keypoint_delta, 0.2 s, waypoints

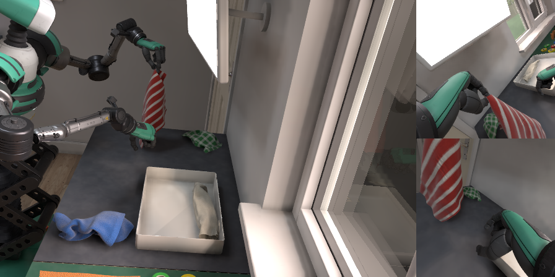R -143 701 1308, 1 94 34, 90 -16 41, 28, tips 15 17 124, 15 76 126, 7 44 74, -10 40 66, -21 39 59. L -134 478 1516, 35 90 -27, -80 44 42, 0, tips 9 -43 122, 18 -49 123, 7 -45 63, -10 -43 56, -22 -42 51. Base. Camera 808, 6 44 90, 99 -13 0

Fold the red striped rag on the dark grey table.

R500500500496501498504499502t500500500i500500500m500500499r500500500l500500500 L499500507498497489495496485t509486495i502513493m500500501r500501500l501501501 B500500500
